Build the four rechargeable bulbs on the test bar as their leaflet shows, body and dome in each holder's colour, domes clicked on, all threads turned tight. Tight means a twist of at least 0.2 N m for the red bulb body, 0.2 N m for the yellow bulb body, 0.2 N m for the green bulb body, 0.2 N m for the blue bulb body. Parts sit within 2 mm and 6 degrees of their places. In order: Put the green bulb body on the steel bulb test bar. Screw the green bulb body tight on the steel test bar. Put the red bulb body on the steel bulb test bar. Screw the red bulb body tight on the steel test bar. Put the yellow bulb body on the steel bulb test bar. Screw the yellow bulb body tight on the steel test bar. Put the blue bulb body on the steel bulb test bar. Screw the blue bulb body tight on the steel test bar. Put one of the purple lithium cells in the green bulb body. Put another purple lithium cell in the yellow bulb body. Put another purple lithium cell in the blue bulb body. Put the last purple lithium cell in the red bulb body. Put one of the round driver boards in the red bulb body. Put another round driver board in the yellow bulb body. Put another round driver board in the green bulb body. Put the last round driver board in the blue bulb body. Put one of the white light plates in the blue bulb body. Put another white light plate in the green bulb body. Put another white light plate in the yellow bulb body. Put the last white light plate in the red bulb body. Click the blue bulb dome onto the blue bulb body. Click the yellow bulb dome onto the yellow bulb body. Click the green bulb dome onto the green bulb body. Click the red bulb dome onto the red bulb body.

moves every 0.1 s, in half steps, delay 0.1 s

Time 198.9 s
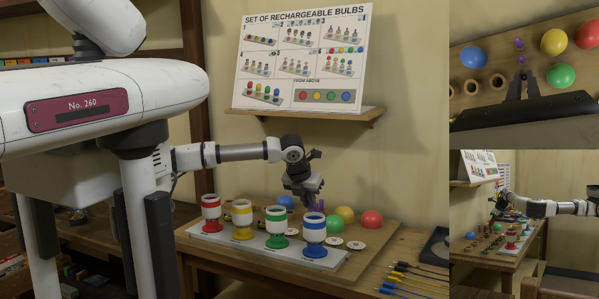C513 R557626575528588538580500440013e451578548

R447438476e454476496
R434434470
R425436466
R424438464
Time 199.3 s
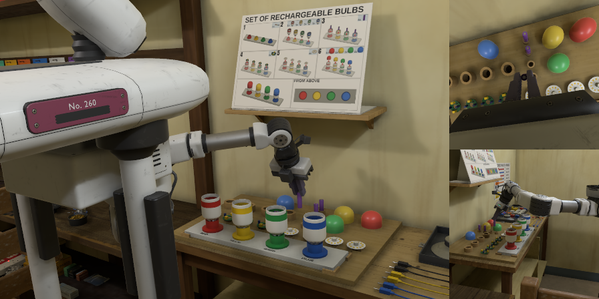C513 R546613570528588538580500440013e441573547

R422442463
R420444462
R418448463
R417452461
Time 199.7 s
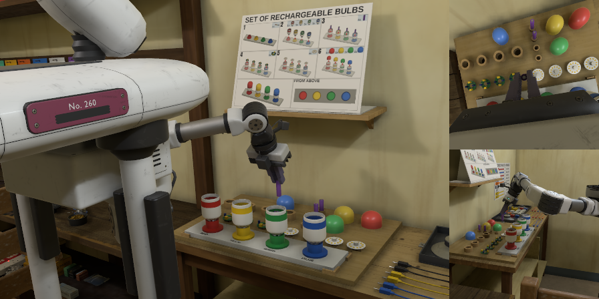C513 R528599561528588539580500440013e421566541

R414464462
R416476462497500501500
R429502468
R447526476
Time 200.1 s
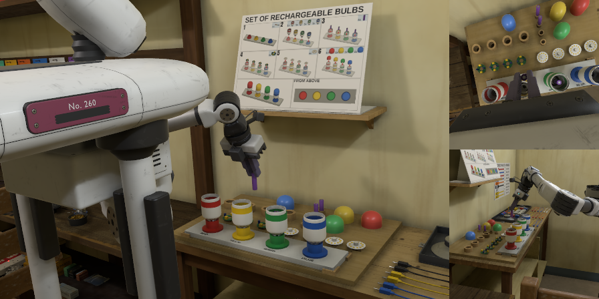C513 R512593554528588538580500440013e409565535

R471546486e469536487
R487554495
R496552498
R500542500
